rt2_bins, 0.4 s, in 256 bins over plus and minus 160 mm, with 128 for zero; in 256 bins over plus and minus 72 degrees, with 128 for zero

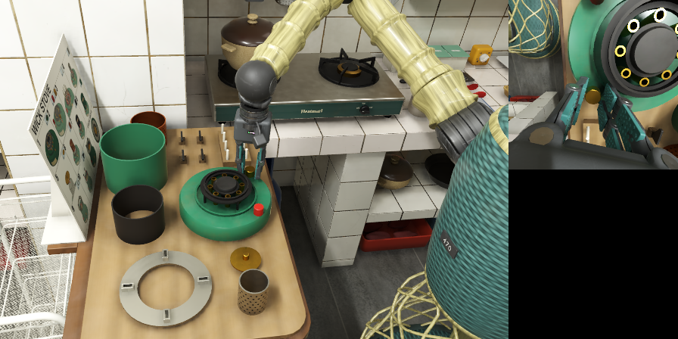R 579 -285 85, 0 1 -100, 97 -26 0, 28. Camera 756 587 800, -16 -76 -63, -98 16 6

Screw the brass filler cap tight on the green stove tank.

0 128 128 128 128 127 206 193
